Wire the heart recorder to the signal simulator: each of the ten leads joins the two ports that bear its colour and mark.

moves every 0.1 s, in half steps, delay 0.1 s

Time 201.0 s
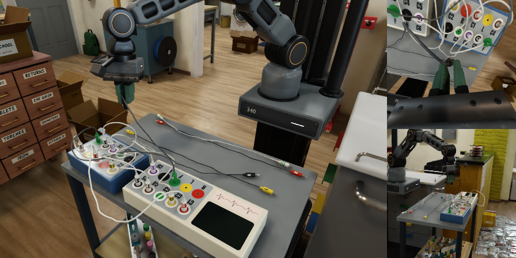C532 R456578412498599488401500514011e530510456

R506566467469518507500
R502580479469512507500
R499594488470506509500
R498594494476502507500
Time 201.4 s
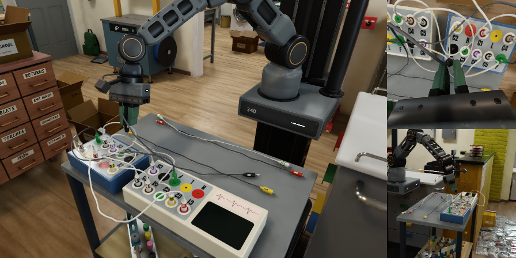C532 R457594404490593464404500528011e530510456

R497582495486500505500
R498556497494500502500
R499526498
hold
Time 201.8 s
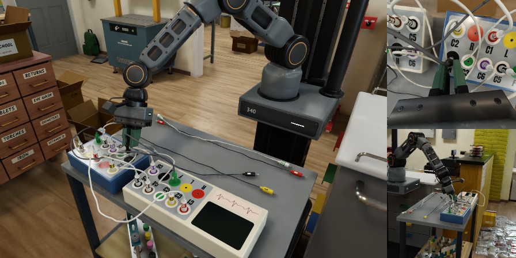C532 R456609403487589455404500529011e525516455

hold
hold
hold
hold
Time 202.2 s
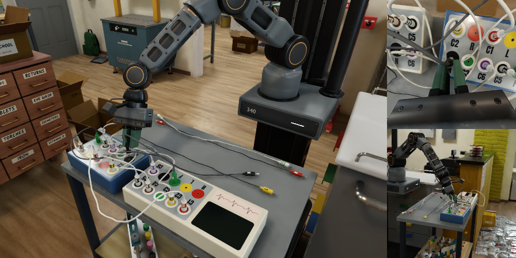C532 R456609403487589456404500529011e525516455

hold
hold
R500504500
R500510497
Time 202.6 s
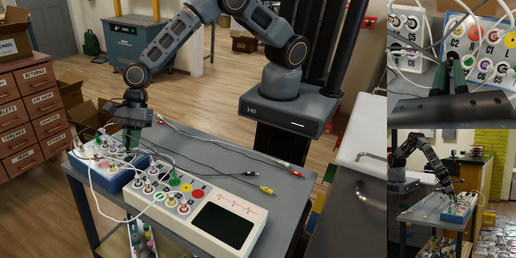C532 R456609403487589456404500528011e525516455

R499514498
R499512498
R500512500
R500514500
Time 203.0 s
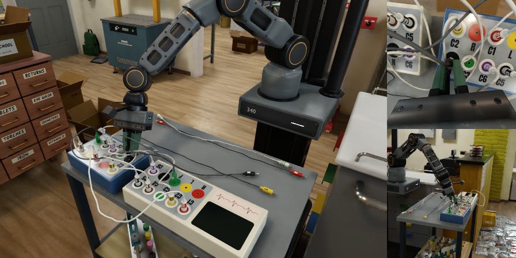C532 R456612402487589456404500528011e524517455

R500518500
R501522502
hold
hold
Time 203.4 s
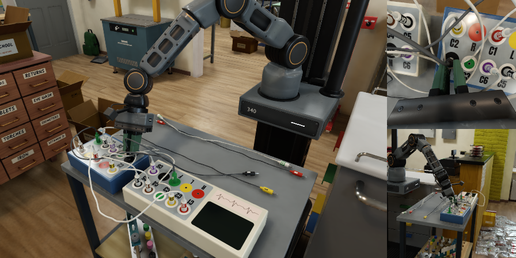C532 R456614403486588455404500529011e524518455

R503514500
hold
hold
R503524500503500498490
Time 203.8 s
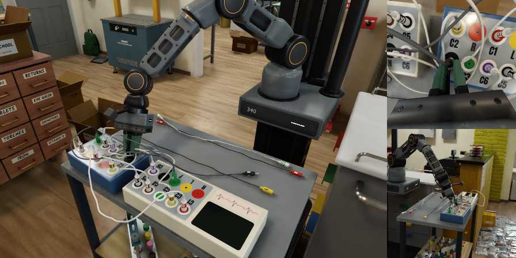C532 R456614403486588454404500529011e524519455

R506534501504500495500
R508544501507500493500
R509552503
R509552503
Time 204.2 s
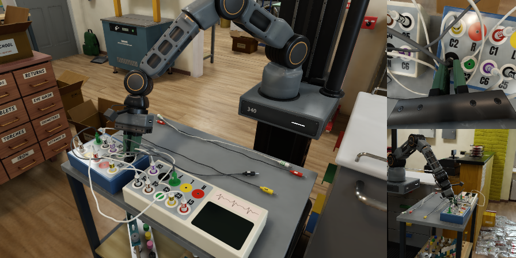C532 R456615403486588454404500529011e523519455

R509540503
R506522501507500495500
R503504500505498497500
R502500499504498499500
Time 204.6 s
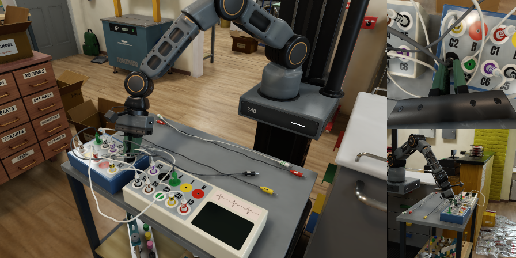C532 R456615403486588454404500529011e523519454

hold
hold
R503500500499500498511
hold
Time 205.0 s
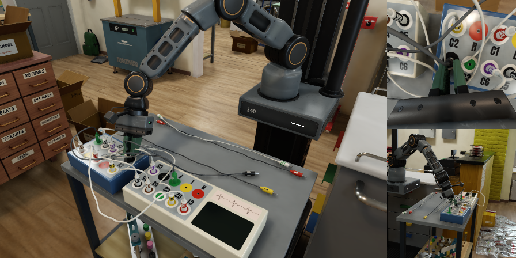C532 R456615403486589456404499529011e523519454

hold
hold
R500500500
hold
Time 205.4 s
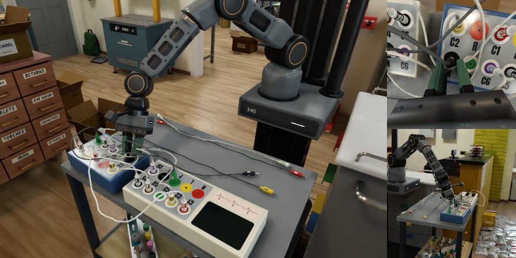C532 R456615403487588455404500529022e523519454

R500494503502500499500
R502464510506500498500
R507430520512500496500
R508408526523500494500
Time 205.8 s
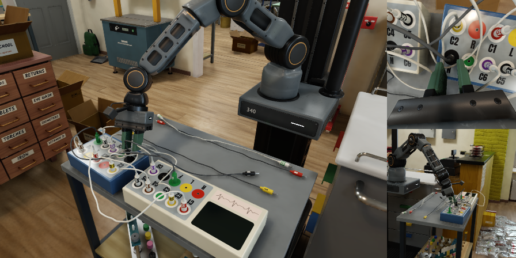C532 R457610404488590458404500529022e524517455

R511404529530500491500
R515404529535502490500
R526410526536504489500
R546434517534510489500
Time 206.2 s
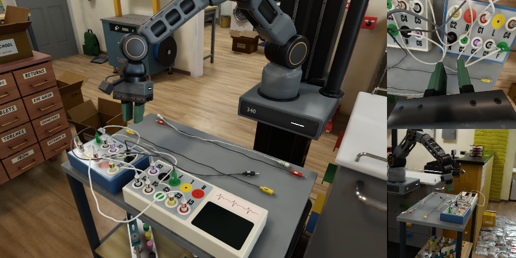C532 R460590410493597478404500529022e531508457

R563462507531518488500
R570488500528524488500
R571506494526526489500
R569516491524526488500
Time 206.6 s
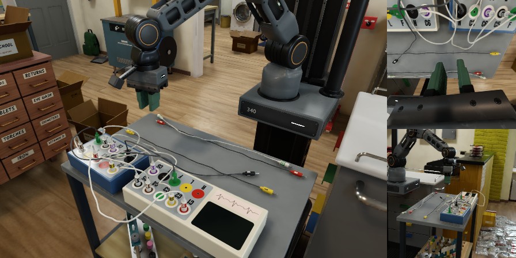C532 R473583411500600500410500543022e538503455

R568522489522526487500
R565524489523526484500
R562526488523526484500
R561524486520526483500
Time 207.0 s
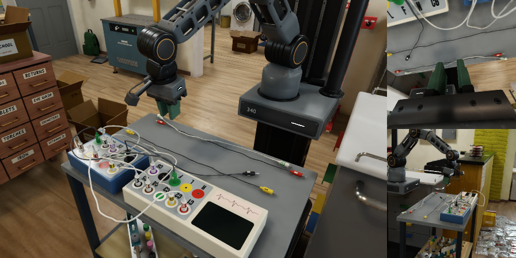C532 R487588409512598517420500560022e541503450

R564524487519526482500
R562526488519526482500
R561526486518526480500
R561524486515526480500
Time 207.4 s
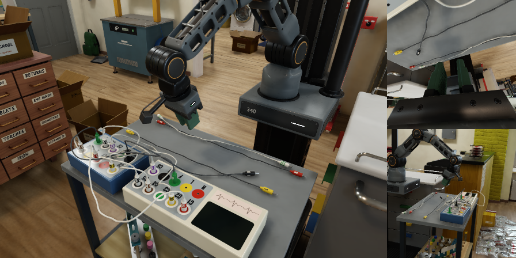C532 R501593406529592527433499574022e542506445

R561524486515524480500
R561526486514526478500
R559526486513526476500
R559526486513526476500
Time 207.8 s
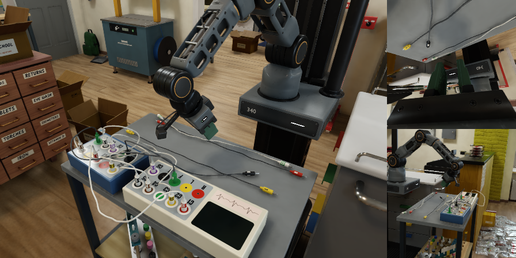C532 R515599403548583529449500586022e541511440

R560528488513526476500
R558528489510526476500
R555530488507526475500
R554532487507526475500
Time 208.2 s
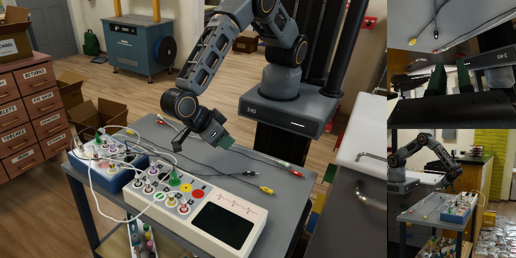C532 R527605401567570524466500594022e539515437

R554532487507526475500
R552536488504526475500
R549544490503526476500
R540554491501524480500
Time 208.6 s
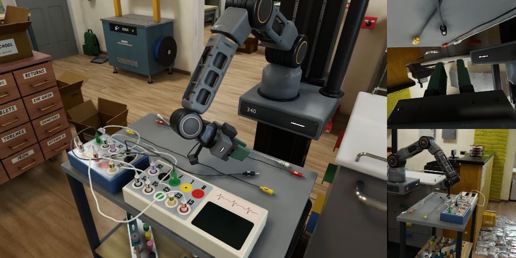C532 R538611398581557514483500598022e537521434

R530558494501518484500
R518538497501510492500
R506514498
R500500500
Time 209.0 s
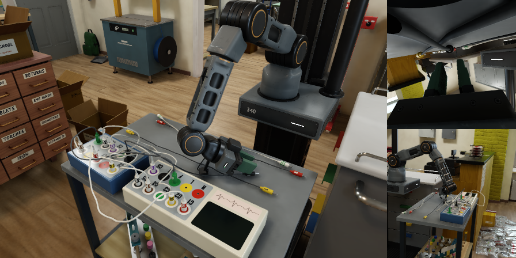C532 R545622397588547504496499600022e534529431

hold
R498500501
R500508503498500501500
R499516506
R499518506
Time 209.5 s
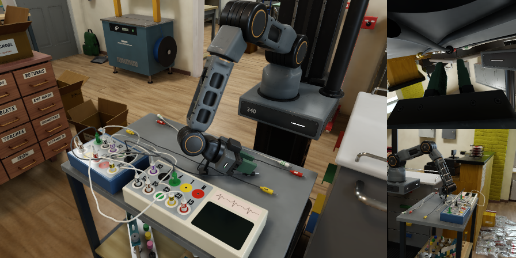C532 R544622397588547504496500600022e534529431

R498518501
R500516500
R500510500
R500504500
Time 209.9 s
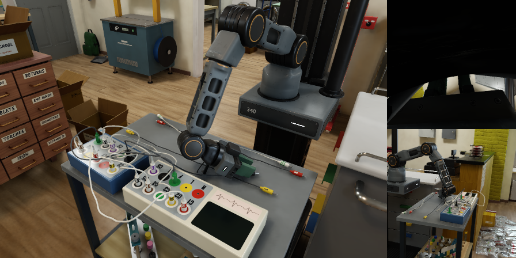C532 R544626398588547503496500600022e533532430

R500502500
hold
hold
R500500500500500500486
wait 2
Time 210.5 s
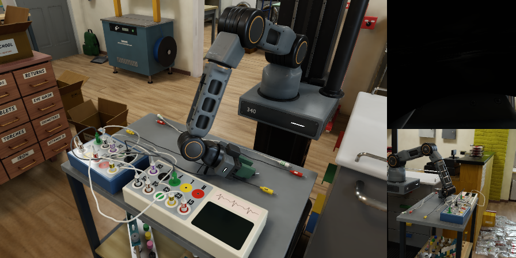C532 R544627398588547503496500600022e533533430

hold
hold
hold
R500494500500500500496
